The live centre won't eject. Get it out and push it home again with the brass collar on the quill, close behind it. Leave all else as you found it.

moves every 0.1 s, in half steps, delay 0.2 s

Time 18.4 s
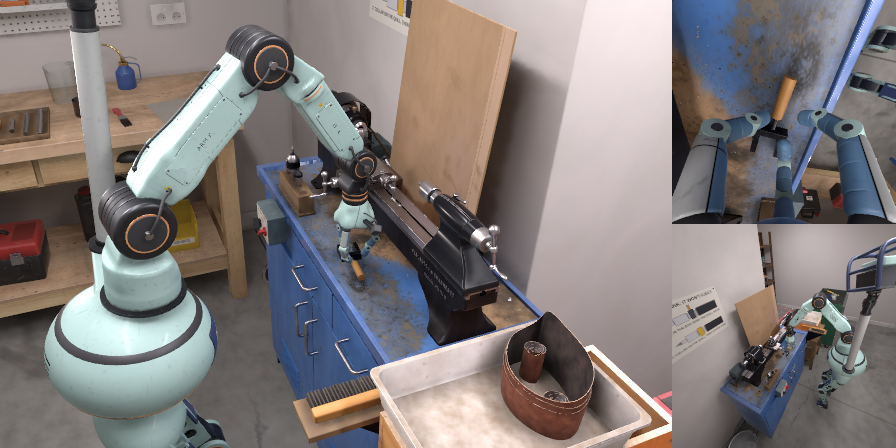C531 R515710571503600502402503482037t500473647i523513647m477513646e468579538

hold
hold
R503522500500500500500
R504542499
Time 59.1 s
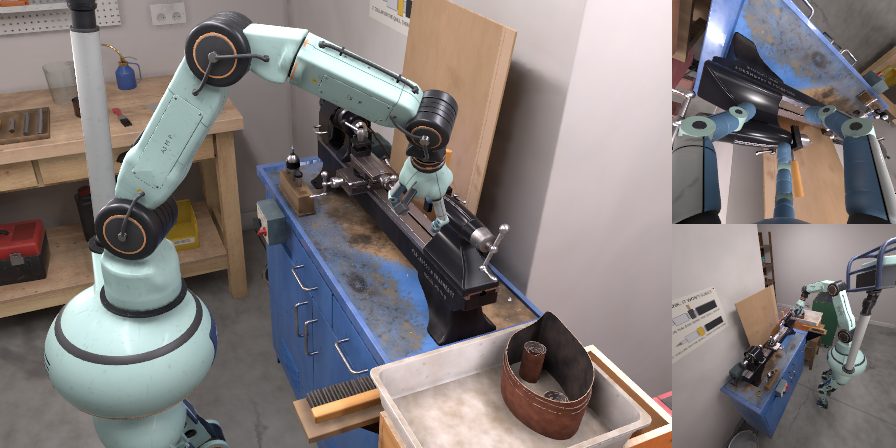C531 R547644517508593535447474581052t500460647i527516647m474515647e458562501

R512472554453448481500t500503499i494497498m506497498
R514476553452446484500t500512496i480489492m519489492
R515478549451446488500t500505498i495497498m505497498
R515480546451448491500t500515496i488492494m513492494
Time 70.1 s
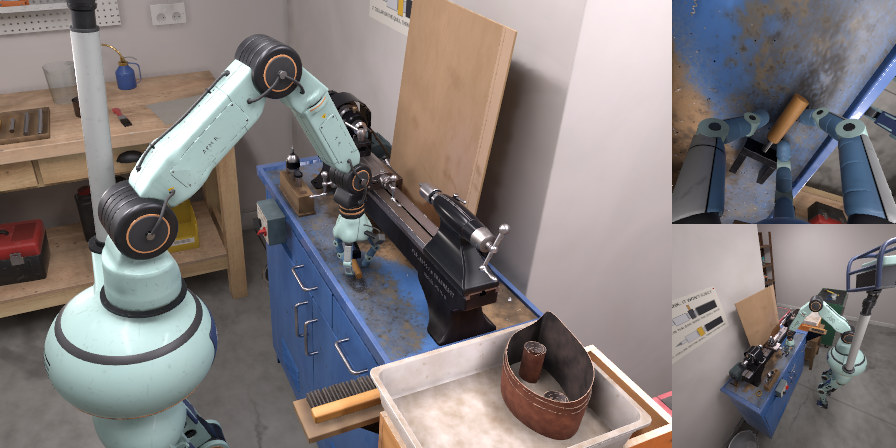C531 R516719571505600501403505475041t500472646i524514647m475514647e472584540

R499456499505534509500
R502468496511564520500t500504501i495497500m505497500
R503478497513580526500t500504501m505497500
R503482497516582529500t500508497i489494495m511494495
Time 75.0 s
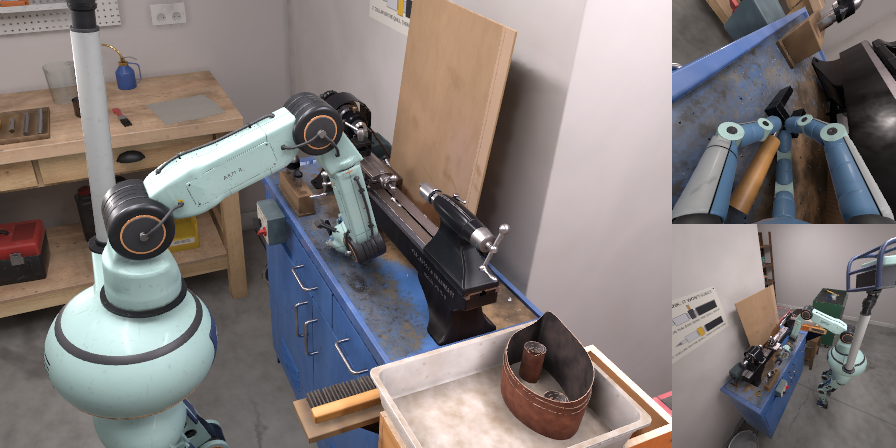C531 R506718611477541588579455542007t500488646i509505645m490506645e491612541

R487500553
R487500550501498499500
R492500529
R498500510500500500500t500499500m499501500
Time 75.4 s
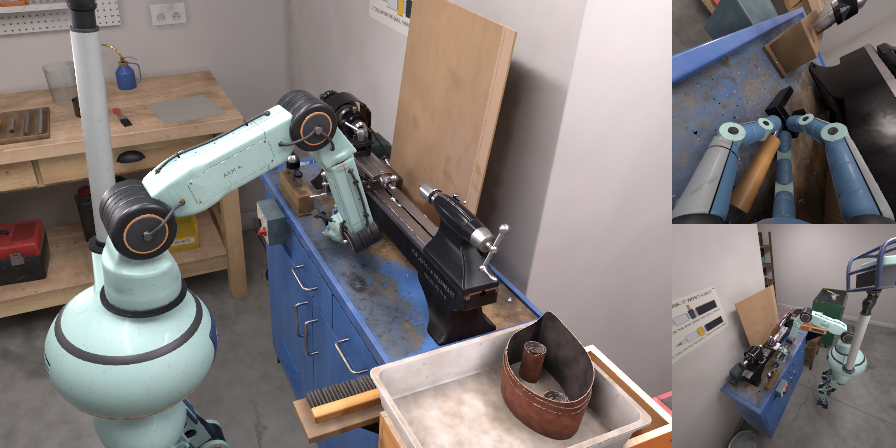C531 R503718623476541588578455542009t500487647i511506646m489506646e488613548

Rt500497500i502501500m497502500
Rt500494500i504503500m495503500
Rt500492500i507504500m493504500
Ri506504501
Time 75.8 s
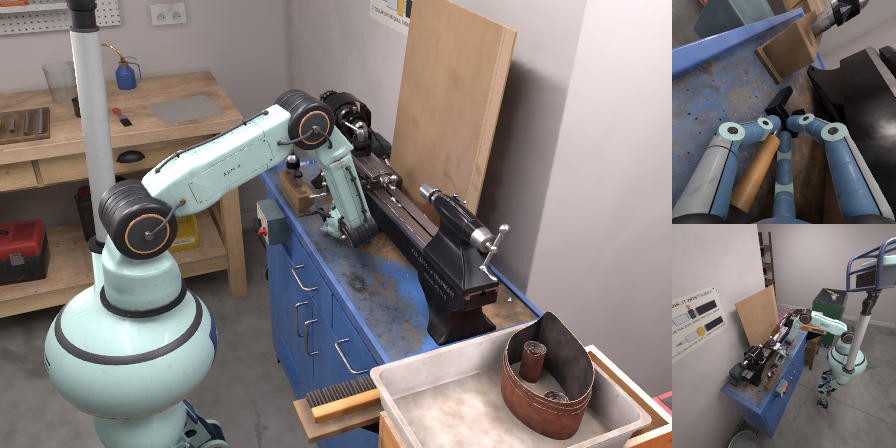C531 R503718625476541588578454543012t500485647i512506646m488507646e487614548

Rm494502501
Rm494502502
Ri501501500m494501501
Rm493501501
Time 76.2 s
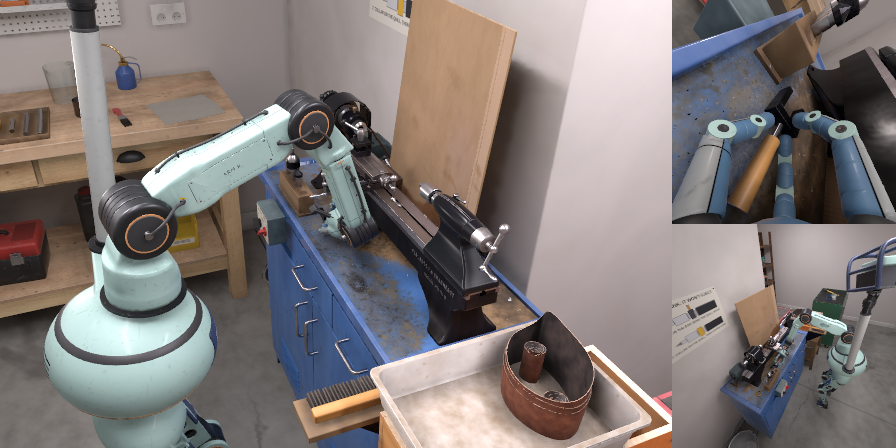C531 R503718625476541588578454543026t500478647i518511646m483511646e487613548

Ri501500500m493500501
Rm493500502
hold
Rm493500502
R501500499m493499502
R505490487
R508480473
R513480452m498499500
R517488436m503500499
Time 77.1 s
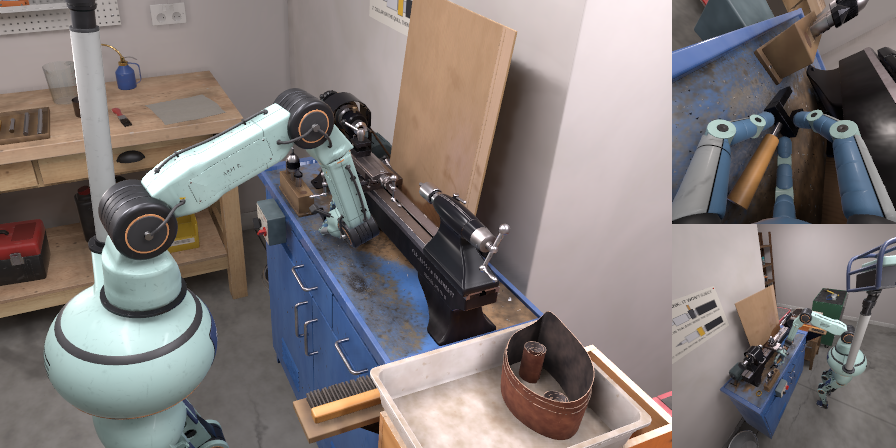C531 R503716623476541588578454543030t500478647i519511646m477511648e487611546

R523492424m505500499
R524494417m504500499
R522490412500496497500
R517480410499490493500t500494500i505503500m496503499
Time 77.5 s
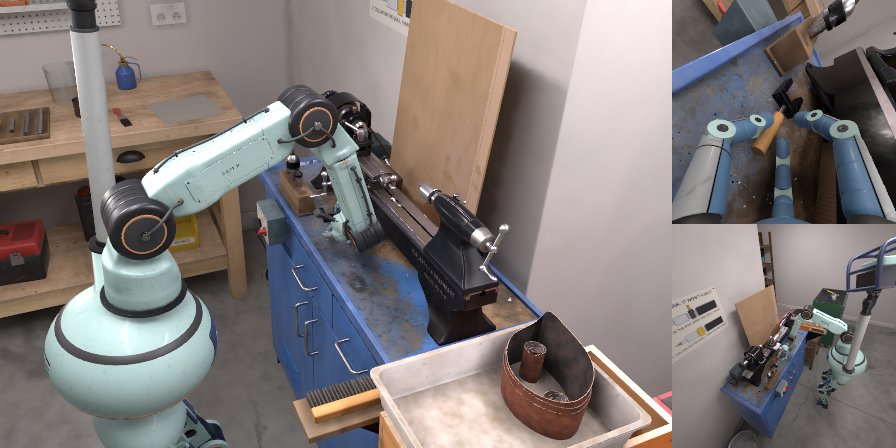C531 R507714609476541588578454542028t500478647i519511646m479511647e491608536

R508454411499474482500t500484500i514508500m487508500
R493428416500456467500i513508500
R489414426499446460500
R490406436496440460500
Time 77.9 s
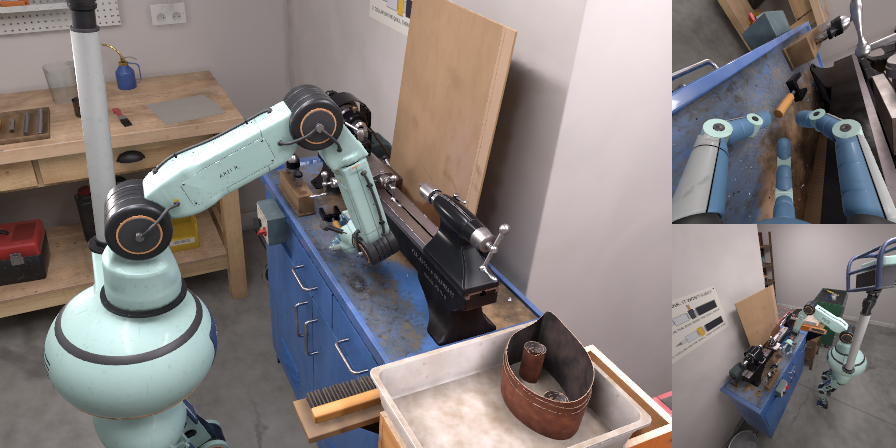C531 R510706589469543584567446552046t500468647i526515647m473515647e491599524

R496404446491438464500
R502402455488438467500
R507408466483442472500
R514414476477448475500
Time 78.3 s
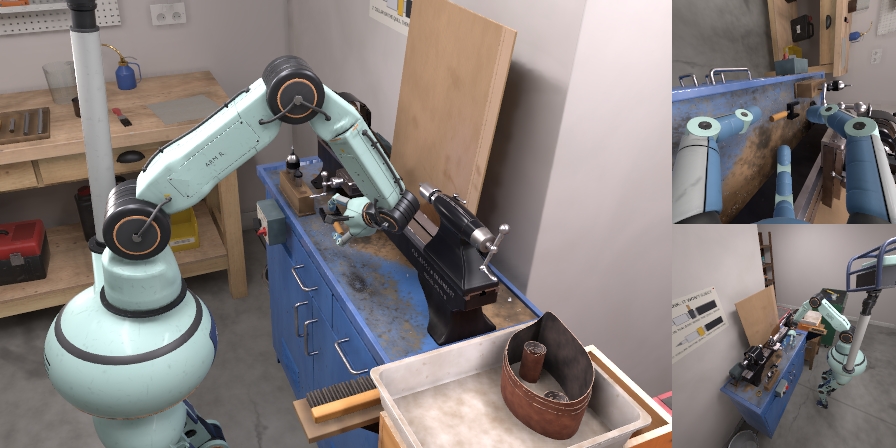C531 R508686575451558565522436574059t500462647i532519647m467519647e481583520

R522420485471452475500
R527428497467458473500
R529440508466464472500
R533446515464468470500
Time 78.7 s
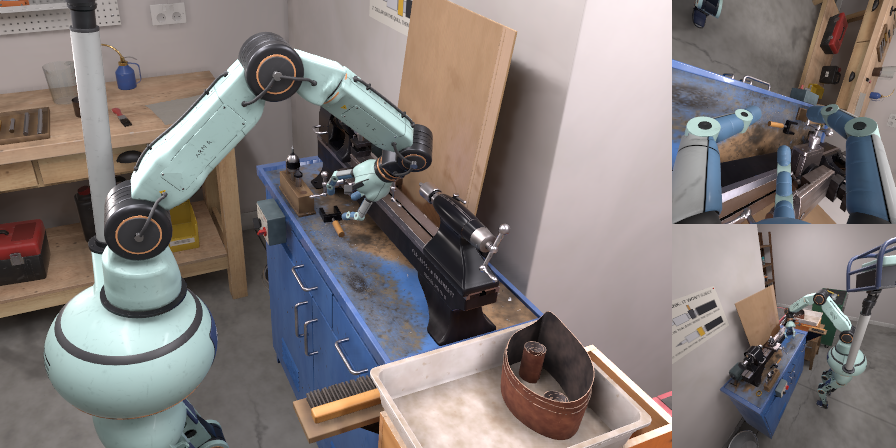C531 R511669569446577533481450585059t500462647i533519647m467519647e473577524

R537450523463472466500
R540454528465474462500
R543458531466476461500
R544462533466478461500
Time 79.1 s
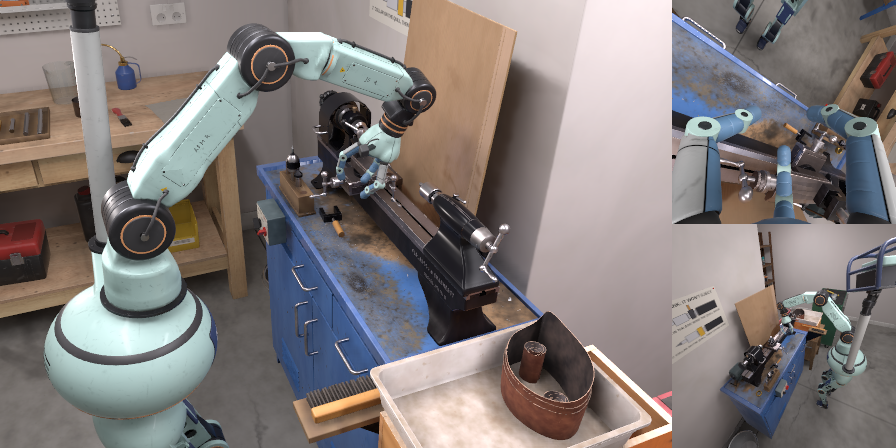C531 R519658571462592500453481586059t500462647i533519647m467519647e469576532

R544468530465478462500
R546474529465478462500
R547486522462480465500
R546494512457480469500
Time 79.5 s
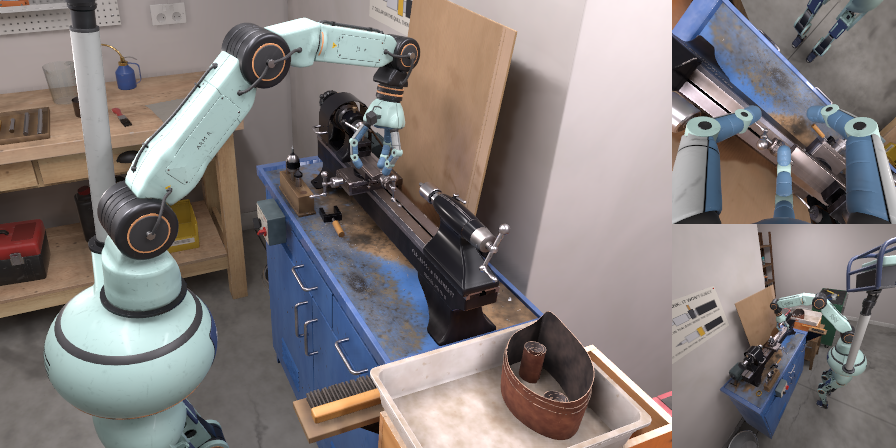C531 R530650576491595471439517578059t500462647i533519647m467519647e467580542

R545506505453480473500
R543514496451480477500
R540524487450482481500
R540532479447484484500
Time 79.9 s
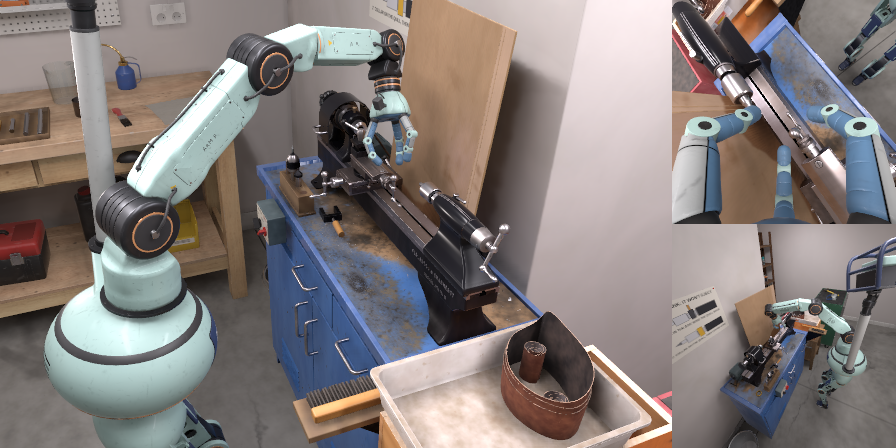C531 R540650577516581444437552557059t500462647i533519647m467519647e468590553

R542546463451486488500
R541552453456488491500
R525536466473492495500
R510514488
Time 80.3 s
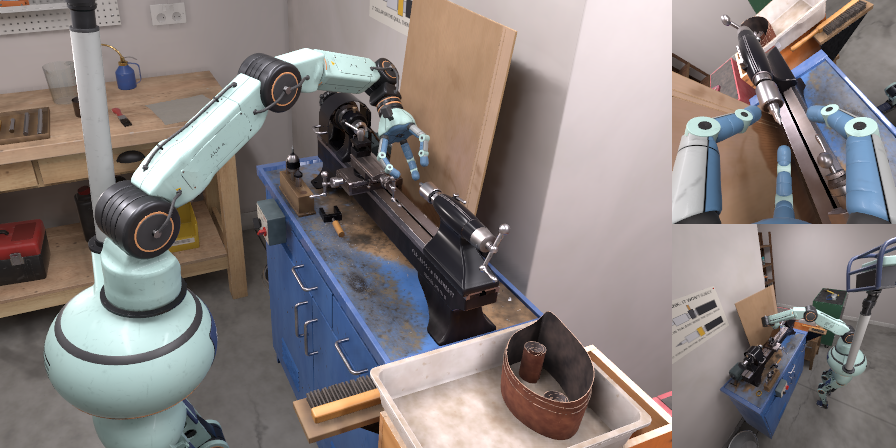C531 R550657570530554421438574527059t500462647i533519647m467519647e472601559

hold
hold
R508502482499500501500
R517500465
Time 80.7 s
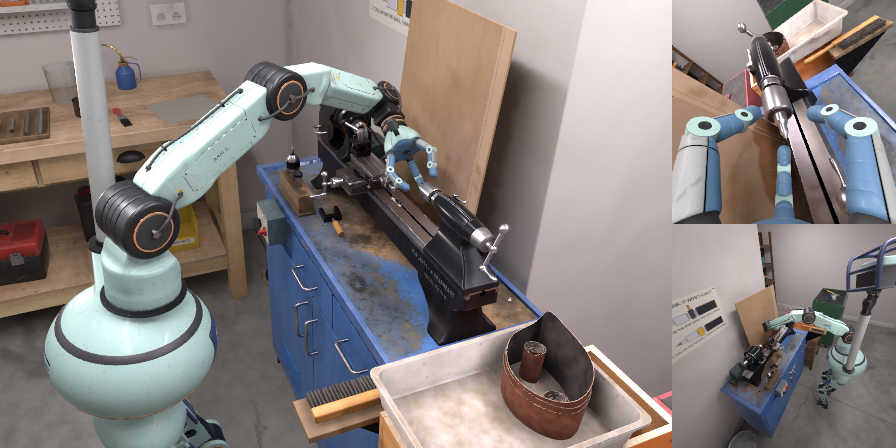C531 R552659567533547418439577520059t500462647i533519647m467519647e473603559

R520498454
R517500460
R509500475
hold
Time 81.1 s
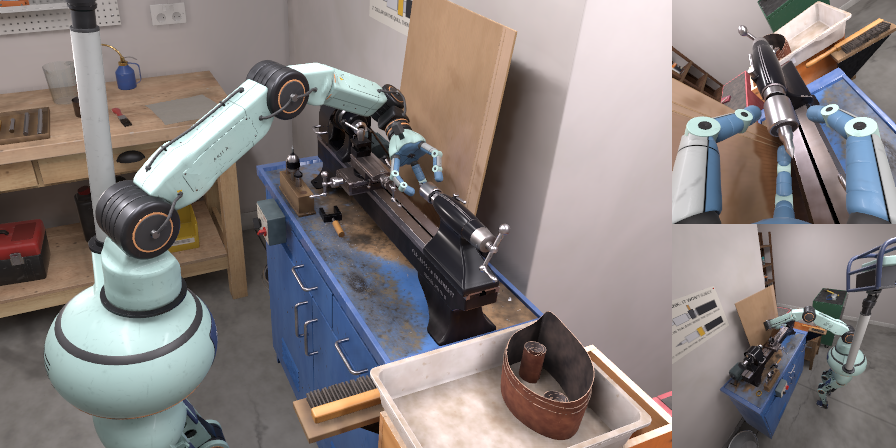C531 R555659559533547418438576519059t500462647i533519647m467519647e475600555

hold
Rt500505500i496497500m505497500
hold
Rt500505500i496497500m505497500
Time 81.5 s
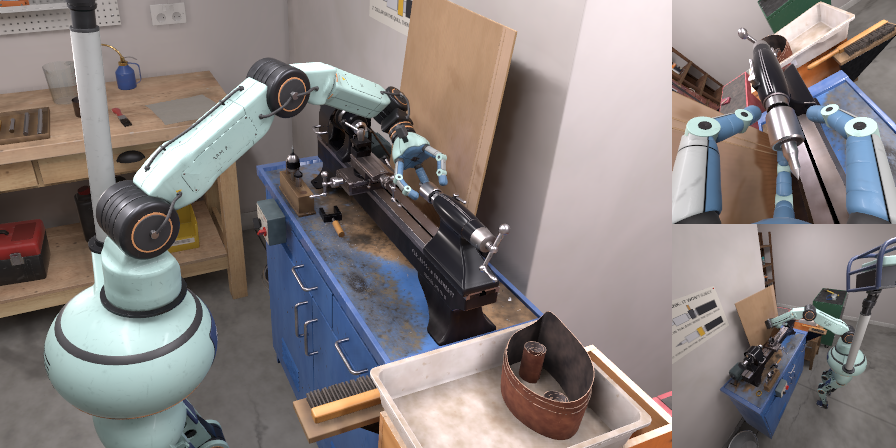C531 R556659557533547418438576519059t500462647i533519647m467519647e475599554

Rt500505500i496498500m505497500
Rt500505500i496498500m505497500
Rt500505500i496498500m505497500
Rt500505500i496498500m500500499
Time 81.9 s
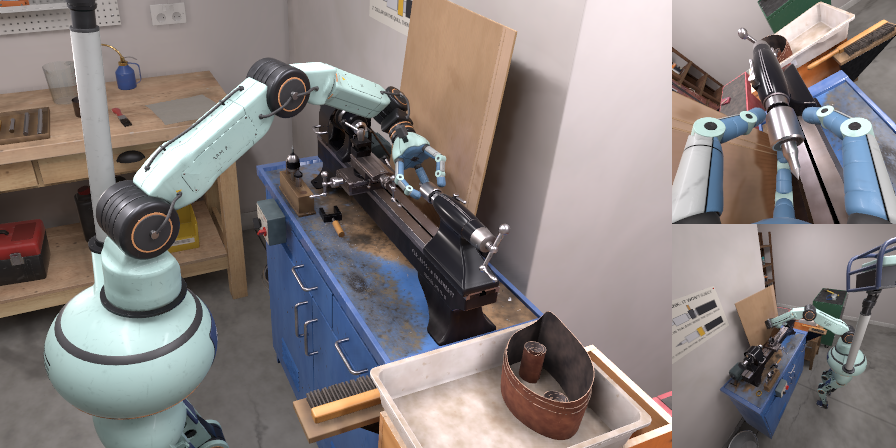C531 R556659557533547418438576519046t500470647i527516647m473515647e475599554

Rt500501500i496498500m500500499
Rt500499500i496498500
Ri496498500
Ri498499500
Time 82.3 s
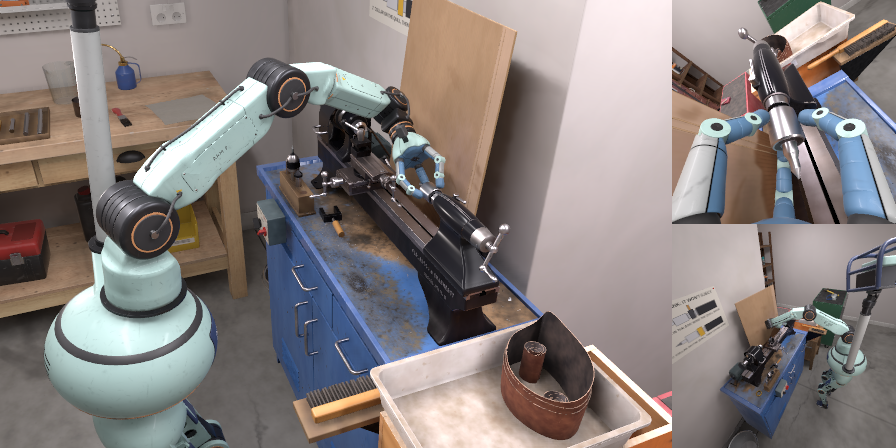C531 R556659557533547418438576519040t500472647i523513647m474515647e475599554

Rt500514495i485491493m516491494
Rt500526488i471483481m531482483
Rt500534481i462478469m540477471
Rt500530484i465480473m537479475
Rt500523489i471484481m530483482
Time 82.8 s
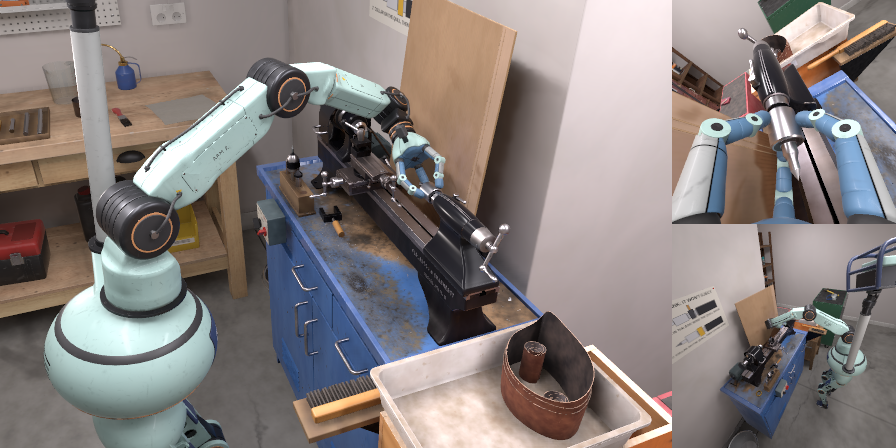C531 R556659557533547418438576519034t500475646i520511646m476514646e475599554

R498500504t500522490i472485482m528484483
R494500517
R487500533
R484500542
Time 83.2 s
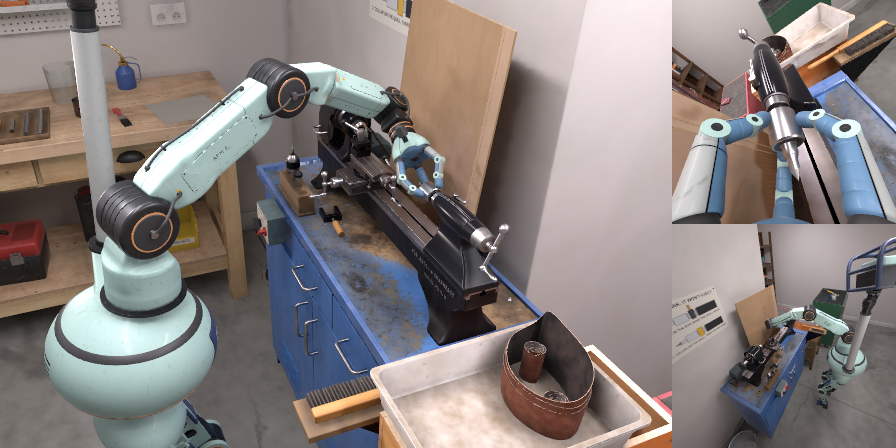C531 R556659559533547418438577519035t500475645i520512646m476514646e475600555

R484500542
R483500540
R483496540
R486480535
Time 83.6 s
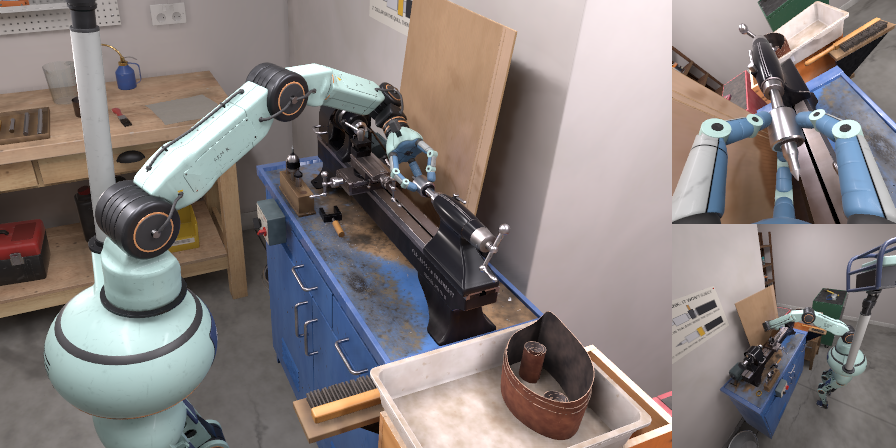C531 R552660567533547418438577519035t500476645i520512646m476514646e473604560

R489462526
R494438514t500520490m530484482
R493420507501500499500t500520489i469481478m533482479
R474416519506502497500t500523487i466480474m537480475
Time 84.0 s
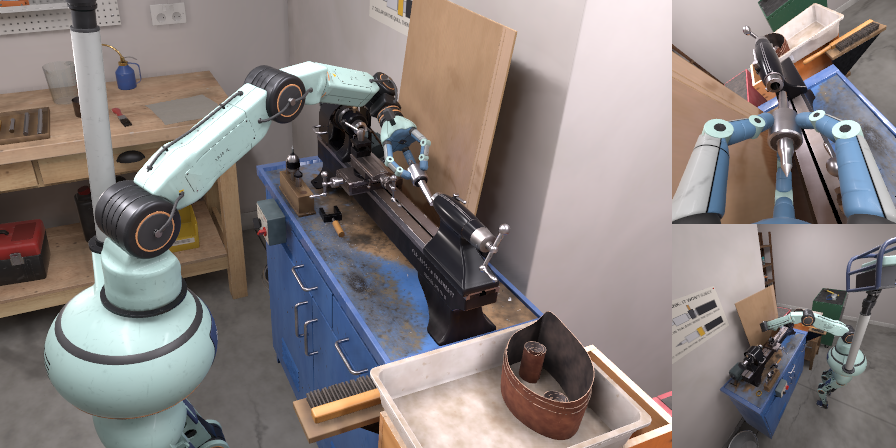C531 R550652573533547418438576519032t500478645i519512646m476514646e471605562

R449422536510502499500t500526485i463478470m539479471
R429444553517500501500
R420466561523500501500m539479471
R414482563525500504500i463479470
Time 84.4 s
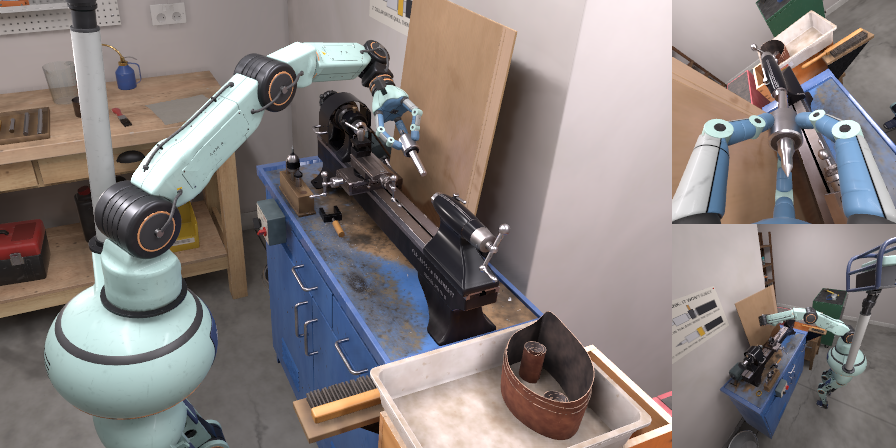C531 R540637581533554422439575526031t500479645i519512645m477514646e465596562

R413488565528498507500
R414494563531496507500
R416498565534496510500
R416506565535494514500
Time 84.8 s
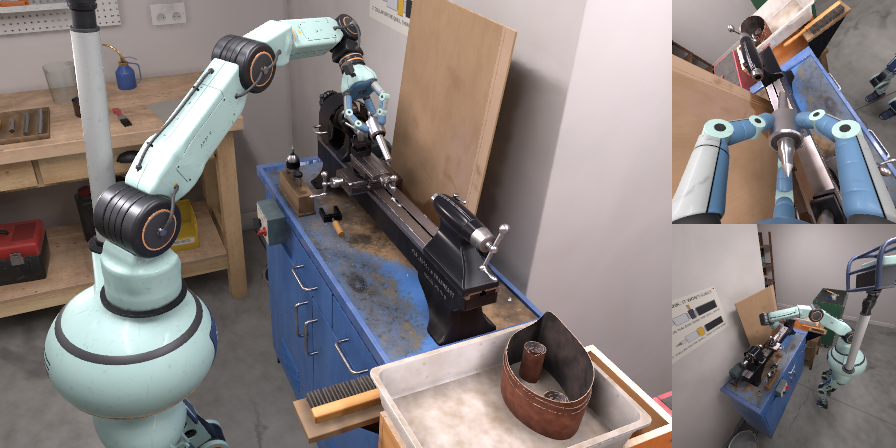C531 R522635595532570436436566539031t500479645i520512645m477514645e455587562

R418512565536492515500
R420522566536492515500
R423530566535490517500
R428540570535490517500i462480470m539480472
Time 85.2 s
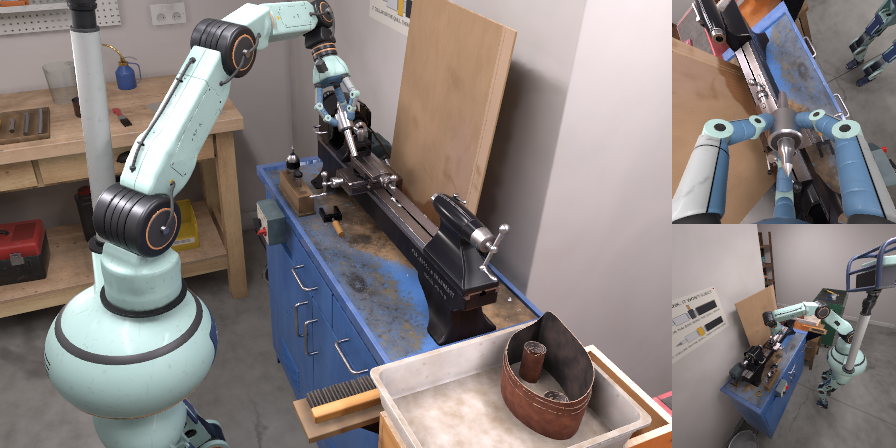C531 R504638610527586457428547550031t500479645i520512646m477514645e447579559

R435544568535494517500
R441552569536496518500
R448558570536498518500
R458566569535502517500
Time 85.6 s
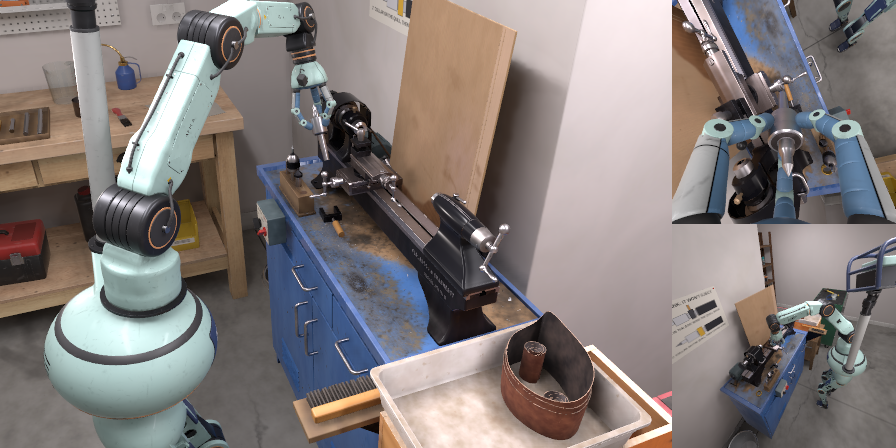C531 R489648626517597482420524555031t500479645i520512646m477515645e443576558

R468576565533506515500
R480586552528508512500t500525486i461481470
R487590536521506511500
R494558520511504506500
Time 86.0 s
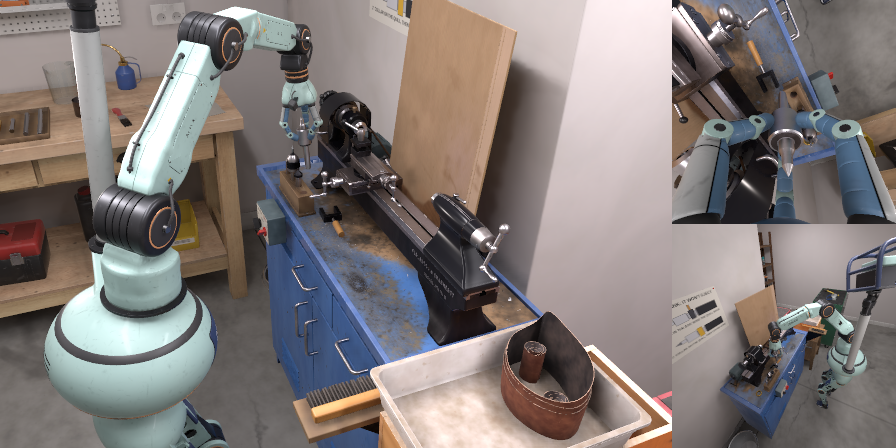C531 R481665640507600504421503561031t500479645i520512646m477515645e443578560

R500518506
hold
hold
Ri461481469m540480471
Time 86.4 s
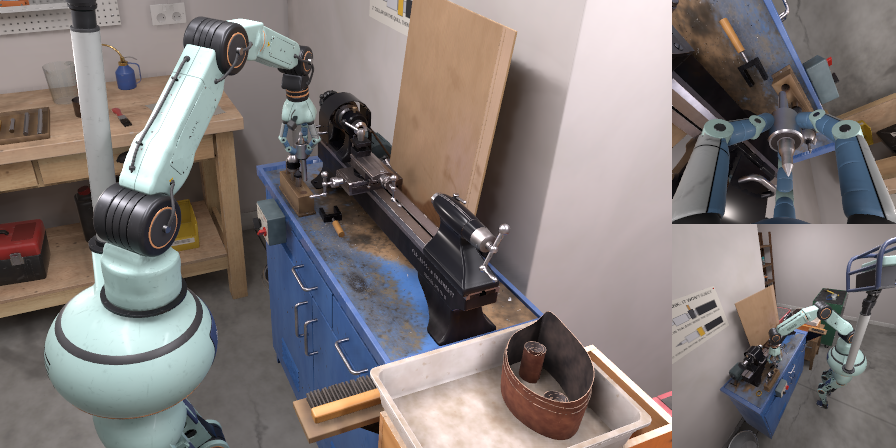C531 R480672643504600509422498562032t500479645i520512646m477515645e445580562

hold
R500508500504500502500
R501526499510500507500
R503536497511500512500
R504538496510500510500
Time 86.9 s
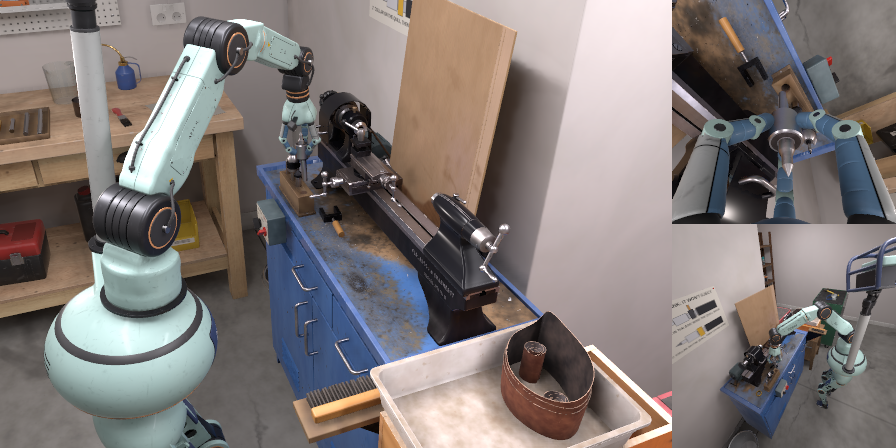C531 R480674643503599511422496562031t500479645i520512646m477515645e446581561

R500534497505500506500t500524487i460482469
R499530499
R499532499
R500534500
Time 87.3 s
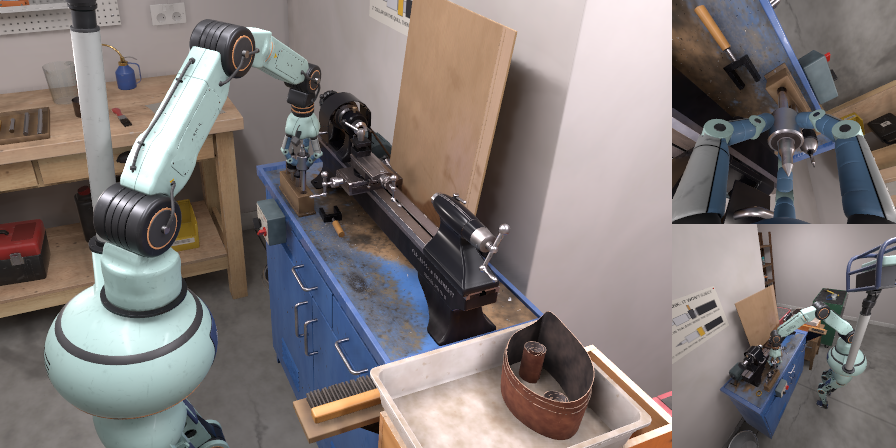C531 R481683642497599516422487562032t500479645i520512646m477515645e448583562

R500536500
R500538500
R500534500i460482468m540480470
R499524499
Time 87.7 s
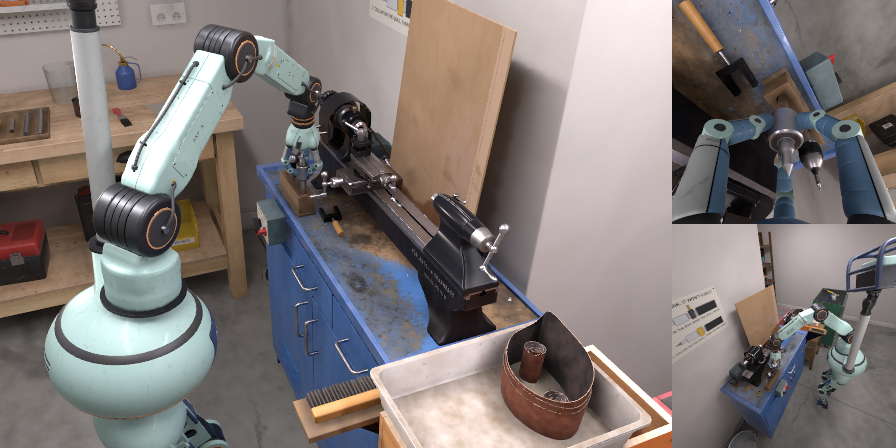C531 R481691643497599516422488562032t500479645i520512646m477515645e450586565

R499518499t500512494i476490487m523489488
R500508500t500501500i499500500m501500500
Rt500498500i502501500m498501500
Rt500496500i503502500m497502500
